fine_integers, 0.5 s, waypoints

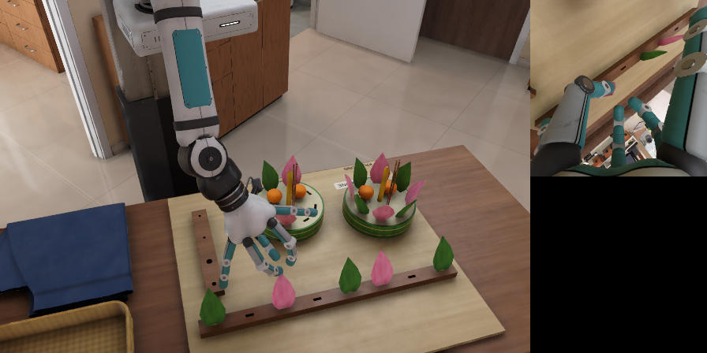R 726 -25 128, 45 36 -82, 89 -9 45, 31, tips 0 -23 146, 113 -36 129, 14 19 146, -14 19 146, -112 -37 129. Base. Camera 1191 -288 818, -67 34 -67, 46 89 -1
72566,-2507,12845,20757,20761,9217,3115,0,-2345,14619,11279,-3634,12926,1398,1921,14648,-1368,1913,14639,-11244,-3667,12904,0,0,0

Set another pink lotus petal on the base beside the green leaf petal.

72967,-3017,12160,21716,19768,9021,3085,0,-2306,14645,11313,-3637,12947,1422,1981,14660,-1352,1882,14625,-11283,-3643,12955,-7,0,0
